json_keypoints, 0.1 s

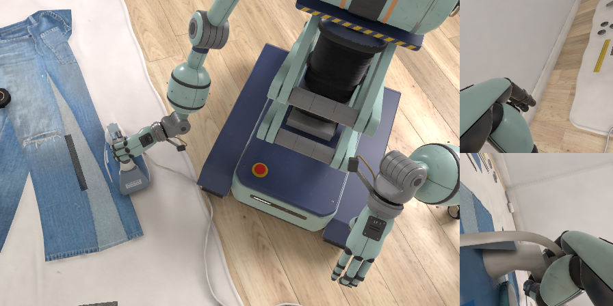R 350 -523 113, 24 -75 -61, 87 -10 47, 0, tips 23 43 120, 20 56 122, 5 46 122, -12 51 122. L 510 151 474, 0 0 -100, -100 0 0, 96, tips 15 12 123, 21 -106 124, 4 -106 125, -13 -107 122. Camera 886 -38 1347, -49 -12 -87, -38 92 9
{"right": {"points": [321.2, -433.4, 186.8, 341.7, -522.4, 108.3, 359.2, -524.4, 117.7], "thumb": [23.4, 43.4, 120.3], "index": [20.4, 56.4, 122.4], "middle": [5.4, 46.0, 122.4], "ring": [-12.5, 51.3, 121.9]}, "left": {"points": [510.7, 151.5, 594.2, 452.5, 151.4, 474.3, 568.5, 151.5, 474.1], "thumb": [15.0, 12.0, 123.1], "index": [21.1, -105.6, 124.2], "middle": [4.0, -106.2, 125.3], "ring": [-12.6, -106.9, 121.5]}}

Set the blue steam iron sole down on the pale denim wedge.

{"right": {"points": [321.6, -434.2, 184.0, 341.0, -522.6, 104.6, 358.7, -524.8, 113.8], "thumb": [21.4, 63.4, 111.2], "index": [20.2, 44.0, 118.0], "middle": [5.1, 41.3, 120.5], "ring": [-12.5, 50.9, 121.9]}, "left": {"points": [510.5, 151.7, 594.2, 452.4, 151.5, 474.3, 568.4, 151.6, 474.2]}}
